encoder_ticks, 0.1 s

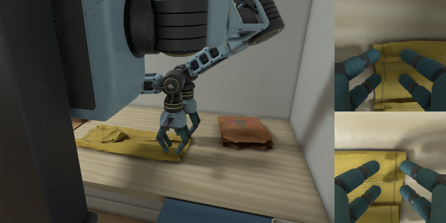R joints 93 35 -126 99 -94 56 -25, 446 -161 49, 0 1 -100, -1 -100 -1, 24, tips 19 -20 131, 19 20 131, -19 20 131, -19 -20 131. L joints 46 -13 -82 75 -136 94 173, 321 -152 49, 0 0 -100, 0 100 0, 24, tips 19 20 131, 19 -20 131, -19 -20 131, -19 19 131. Torso joints 759. Base. Camera -358 -349 465, 88 28 -38, 30 -95 -2
3103,2447,619,3174,982,2681,1761,24,19,-20,131,19,20,131,-19,20,131,-19,-20,131,2570,1904,1120,2904,495,3120,4012,24,19,20,131,19,-20,131,-19,-20,131,-19,19,131,759,0,0,2048

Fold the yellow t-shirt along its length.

3090,2435,619,3160,978,2674,1763,24,19,-20,131,19,20,131,-19,20,131,-19,-21,131,2568,1905,1117,2890,493,3105,4003,24,19,20,131,19,-20,131,-19,-20,131,-19,19,131,759,0,0,2048
